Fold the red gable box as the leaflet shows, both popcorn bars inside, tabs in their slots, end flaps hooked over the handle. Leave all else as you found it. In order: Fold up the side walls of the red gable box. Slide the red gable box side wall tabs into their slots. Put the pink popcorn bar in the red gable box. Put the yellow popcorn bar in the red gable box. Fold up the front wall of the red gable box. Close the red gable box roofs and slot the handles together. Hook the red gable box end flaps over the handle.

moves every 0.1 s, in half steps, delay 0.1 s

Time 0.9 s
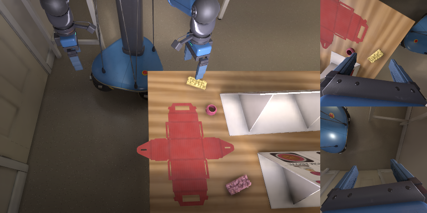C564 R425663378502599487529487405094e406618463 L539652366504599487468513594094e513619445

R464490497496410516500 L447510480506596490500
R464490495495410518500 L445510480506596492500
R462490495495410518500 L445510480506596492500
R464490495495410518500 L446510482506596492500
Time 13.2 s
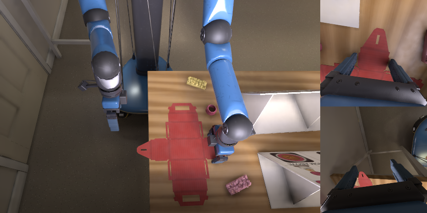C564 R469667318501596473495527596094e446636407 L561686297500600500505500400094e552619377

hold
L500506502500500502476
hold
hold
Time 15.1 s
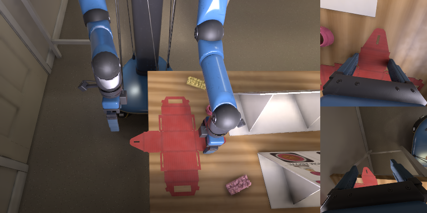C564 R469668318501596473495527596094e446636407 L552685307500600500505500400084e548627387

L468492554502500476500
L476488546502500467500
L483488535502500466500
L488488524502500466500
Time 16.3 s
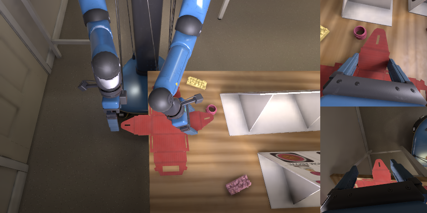C564 R469668318501596473495527596094e446636407 L542680322559581503505500400084e532630396

hold
L502498500500502500500
L500490500500508502500
L500480498498516501500
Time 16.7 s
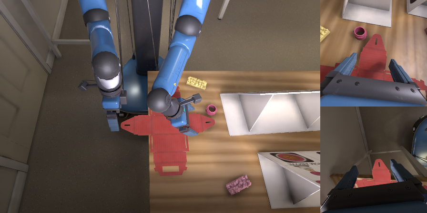C564 R469668318501596473495527596094e446636407 L542679322561579503504500400094e532630396

L503472497497526503500
R504500501 L505470495497532505500
R522508501508500500500 L514480495497534505500
R547516503516500500500 L522490495497534505495
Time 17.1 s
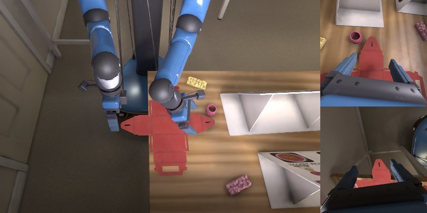C564 R469668318501596473495527596094e446636407 L542675321559580493490498401094e534633402

R573526504524500502500 L526498494495536505500
R589532505531500501500 L528500495495536505493
R579526505529500501500 L528502495497536505500
R557518504520500501500 L526500496497536505500
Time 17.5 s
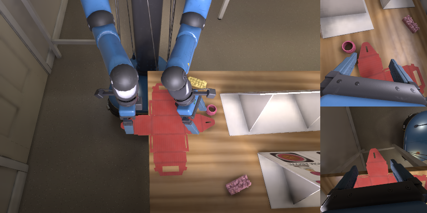C564 R484673319500600490495510599094e453632397 L547673320550582473461494408094e539637412

R528508503510500500500 L523500497495536505500
R508502502504500499500 L523500497495534505496
L523498497497534505500
L523500497497536505500
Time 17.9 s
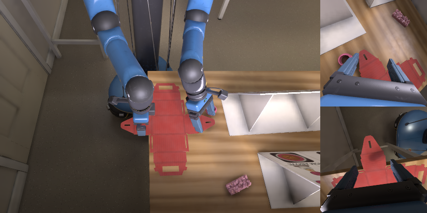C564 R492676319500600500495500600094e458628391 L553673319537583459438489423083e543639421

L521504497495536505500
L519508497495536505497
L513518497497536505500
L506528499497534505500
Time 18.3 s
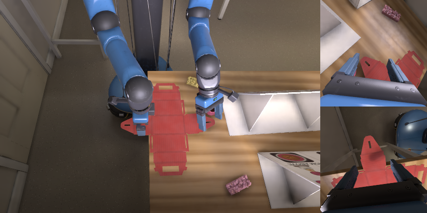C564 R492676319500600500495500600094e458628391 L558674318521583448419484443080e545640427

L500528500495526503500
L498524500497520503500
L498514500
hold
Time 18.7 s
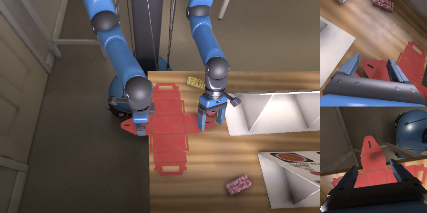C564 R491676319500600500495500600094e458628391 L558680318506582443410480461080e546640430

hold
hold
R500516500
R500534498
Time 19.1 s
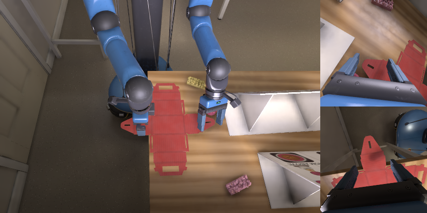C564 R492676319500600500495500600094e458628391 L558680318506582443410480462080e546640430

R500538500
R500532500498500500500
R500526500
R500518500
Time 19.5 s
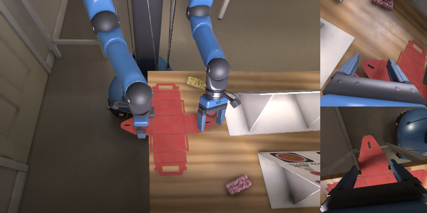C564 R492684319500600500495500600094e457628392 L558680318506582443410480462080e546640430

R500508500
hold
hold
R500500500500500500476
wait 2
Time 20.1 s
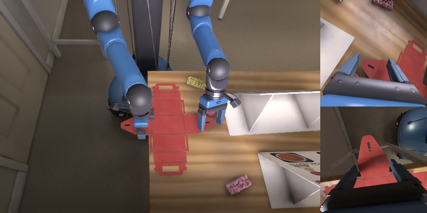C564 R492686319500600500495500600094e457628392 L558680318506582443410480462080e546640430

hold
hold
hold
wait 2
R500494500500500508500
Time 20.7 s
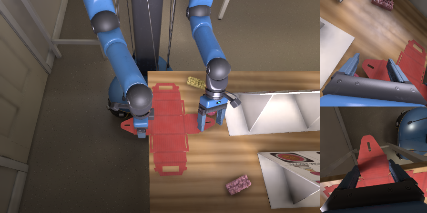C564 R492686319500600500495500600084e457628392 L558680318506582443410480462080e546640430

R500490500500500516500
R502488500498500524500
R502488500499500531500
R502488500498500534500
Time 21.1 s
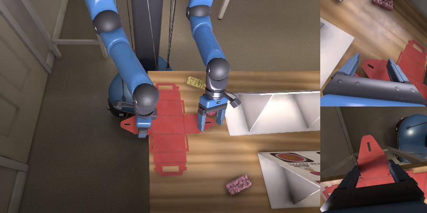C564 R492684319489599499495500600084e460626390 L558680318506582443410480462080e546640430

R502488500497500536500
R504488501497500536500
R504488501498500534500
R506488501498500534500
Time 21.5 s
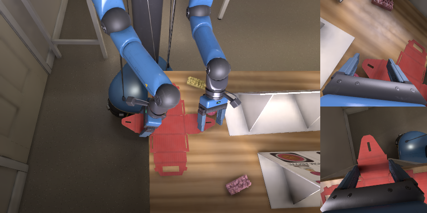C564 R492682319466594498495500600084e469621387 L558680318506582443410480462080e546640430

R506488501498500533500
R506492499500500527500
R504494501499500520510
hold
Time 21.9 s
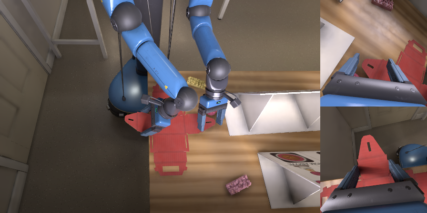C564 R493680319442582497495500600084e479612381 L558680318506582443410480462080e546640430

R500498500
hold
R500498500500498500500
R500490498500492500500
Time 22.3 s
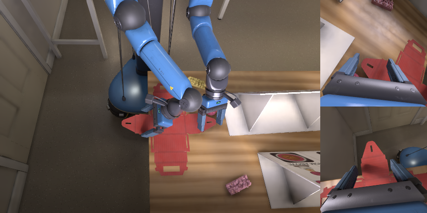C564 R494679319439579497495500600094e481609380 L558680318506582443410480462080e546640430

R500480498499484498500
R499472496497474495500
R493470496497468495500
R485478494497466495500
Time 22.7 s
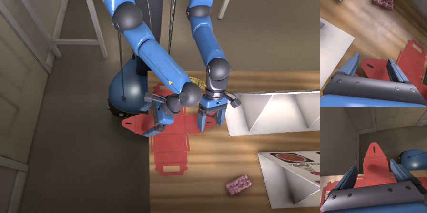C564 R494675318441580489483502599094e477616386 L558680318506582443410480462080e546640430

R479490493497464495495
R475498492495464495500
R473500491495464495493
R473500491497464495500
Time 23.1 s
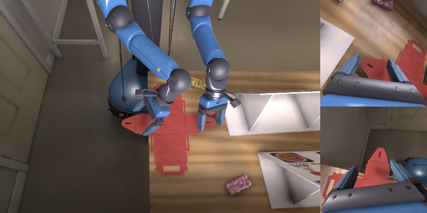C564 R490673317450582472458505591094e469626396 L558680318506582443410480462080e546640430

R475500492497464495500
R475500494495464495500
R475500494495464495496
R475500494497466495500
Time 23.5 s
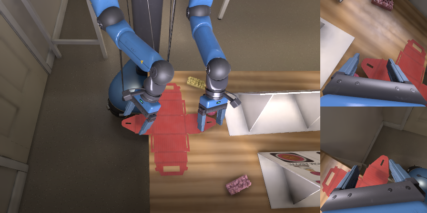C564 R484673315463583458435510575087e459633404 L558680318506582443410480462080e546640430

R477500494497466495500
R479504495495464495500
R481508495496464493497
R488518497498464493500
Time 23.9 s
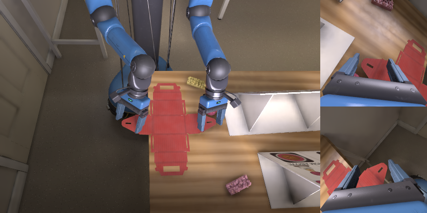C564 R480673314477583449420514558083e450637412 L558680318506582443410480462080e546640430

R494526499497466495500
R500530500497474497500
R502524499497480497500
R502514500
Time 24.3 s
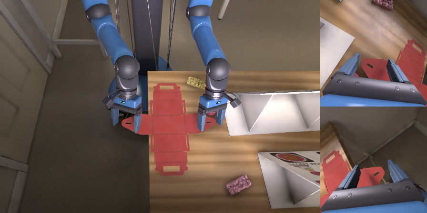C564 R477677314495582443408518535080e445639419 L558680318506582443410480462080e546640430

R500504500
hold
R500500500
L498498500498502500500
R508498502 L492494498
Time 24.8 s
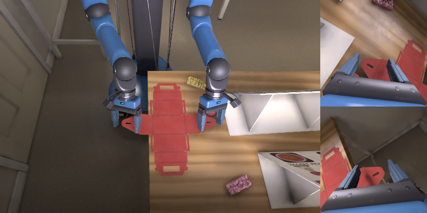C564 R478680313499582442406520528080e444639419 L558680318506582443410480462080e546640430

R516494502500500498500 L486490499500502498500
R520488503 L484484498499502498500
R522482503498498500500 L485478501494502499500
R518478502496498501500 L487472501490504498500
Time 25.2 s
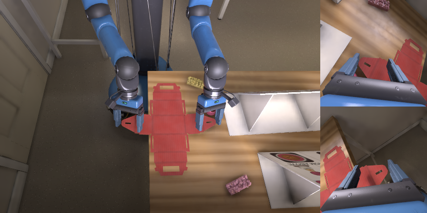C564 R480679314500582442406520529080e445639419 L556678317506581442409481464080e546640430

R520474503491496502500 L483470502487506495500
R520466503483494504500 L481470502479508493500
R517464504476490504500 L479468503471510491500
R519468505469488507500 L478472505470512488500
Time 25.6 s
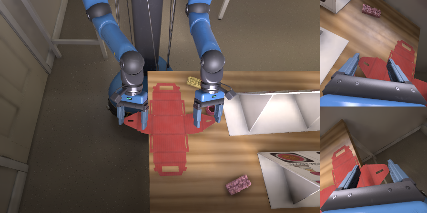C564 R484673314500577436405520524080e445639420 L553671317506574433407481470080e545641435

R521472507467490508500 L476476506470512488500
R524478510467490508500 L476482506468510488500
R525482508465490510500 L478486507468508488500
R525486508465490510500 L478490505468508486500
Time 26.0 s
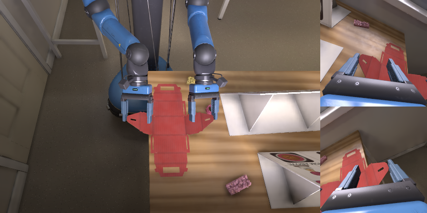C564 R489667316501560420402518512080e442640427 L548666319506556418403484482080e546640447

R525490508467492510500 L477490503468508486500
R526490504466492512500 L475490502468508486500
R528492503466492512500 L473492502470506487500
R526494502471494507500 L474494498476504490500
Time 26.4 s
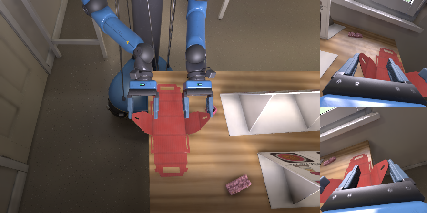C564 R494664317503538407401510501080e440641431 L543664320506535406401491490080e547639454

R525494500478496507500 L476494498479504493500
R523494499480498507500 L478494497482504491500
R521496499482498506460 L480498497483504492460
R515500498484498504460 L486500497485502494460
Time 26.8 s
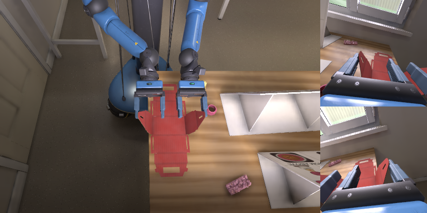C564 R499663317504522402400505497080e441641430 L538663319505520402400496494080e549639454

R511500497486498505460 L490500498489502495460
L495500497
L499500498498500500460
L500498500500500500462
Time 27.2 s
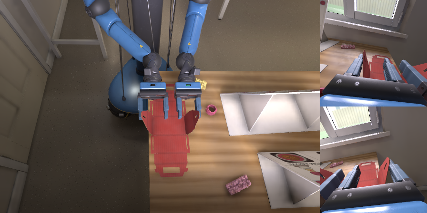C564 R502663317505511401400500495080e442640429 L535663319504510401400500496050e549639453

L500498500500500500464
hold
R500500500500500500460
R500500500500500500460
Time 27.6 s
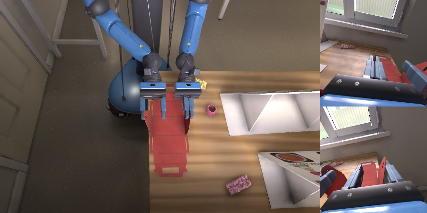C564 R502662317505511401400500495055e442640429 L535663319504510401400500496005e549639453

R500500500500500500460
hold
hold
hold
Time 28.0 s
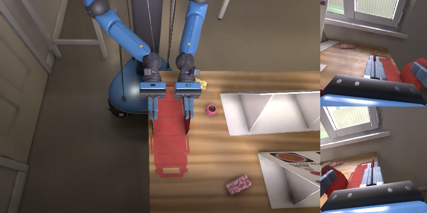C564 R502662317505511401400500495005e442640429 L535663318504510401400500496005e549639453

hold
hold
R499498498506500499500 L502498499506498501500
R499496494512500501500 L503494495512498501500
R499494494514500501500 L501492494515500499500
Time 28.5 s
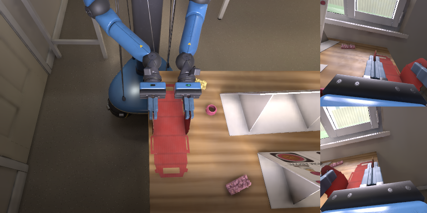C564 R502662317505512401400501495005e442640429 L535663318505512401400500495005e549639453

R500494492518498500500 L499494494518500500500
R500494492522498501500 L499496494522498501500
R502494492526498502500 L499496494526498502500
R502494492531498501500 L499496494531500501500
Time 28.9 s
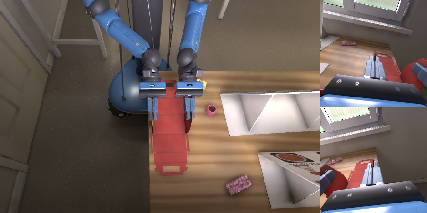C564 R502661315506526404400500494006e443640428 L535661317505525403400500494005e549639451

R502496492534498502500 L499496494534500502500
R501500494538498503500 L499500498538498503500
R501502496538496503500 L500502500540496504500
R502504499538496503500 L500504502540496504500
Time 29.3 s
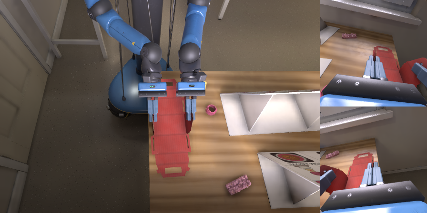C564 R502661313506549413400500493005e446640424 L535661316506549413400500494005e547640445

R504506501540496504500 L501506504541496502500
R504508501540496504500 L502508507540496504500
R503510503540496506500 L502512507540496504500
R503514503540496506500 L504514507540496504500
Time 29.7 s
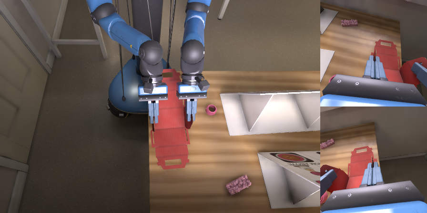C564 R503662313508573432401501490005e452638415 L535662317506572431400500491005e545641433

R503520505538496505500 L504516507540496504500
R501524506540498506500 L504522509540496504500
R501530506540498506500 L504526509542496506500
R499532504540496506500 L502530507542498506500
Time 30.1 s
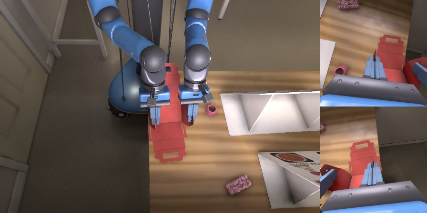C564 R504664314506589455401500487005e458633404 L536664318506589454401500488005e543639419

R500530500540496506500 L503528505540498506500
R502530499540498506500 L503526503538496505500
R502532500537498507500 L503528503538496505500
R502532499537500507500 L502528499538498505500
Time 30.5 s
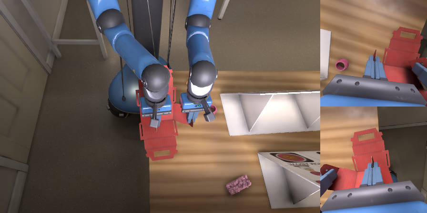C564 R505669315504598481401501485005e463626391 L537670320502598480401500486005e543636406

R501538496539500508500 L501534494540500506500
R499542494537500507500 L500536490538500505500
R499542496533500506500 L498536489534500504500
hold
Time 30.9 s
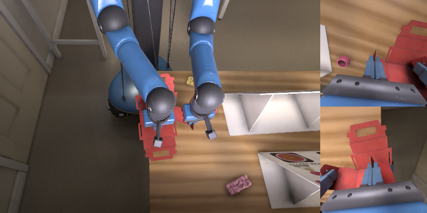C564 R506672313499599511401501484005e469613376 L538673319498599511401500486005e543628390

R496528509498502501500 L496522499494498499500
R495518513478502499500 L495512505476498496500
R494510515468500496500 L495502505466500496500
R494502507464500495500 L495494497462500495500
